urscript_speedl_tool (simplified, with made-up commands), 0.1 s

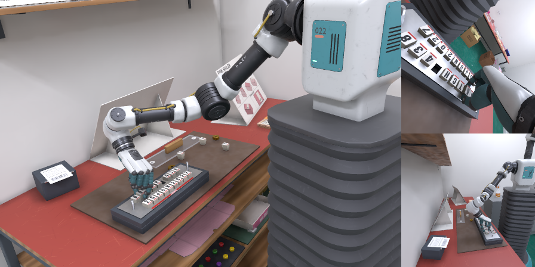R -228 573 884, -13 97 -22, 81 -2 -58, 11, tips 15 30 124, 15 66 126, 7 45 63, -11 43 56, -22 42 51. Base. Camera 637, -3 40 92, 100 7 0

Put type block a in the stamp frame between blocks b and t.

speedl(in_tool([0.000, 0.000, 0.000, 0.00, 0.00, 0.00]), a=5)
rq_move(214)
set_thumb([0.000, -0.010, 0.000])
set_index([-0.001, 0.013, 0.002])
set_middle([0.000, 0.000, 0.000])
set_ring([0.000, 0.000, 0.000])
set_little([0.000, 0.000, 0.000])
set_base([0.000, 0.000, 0.00])
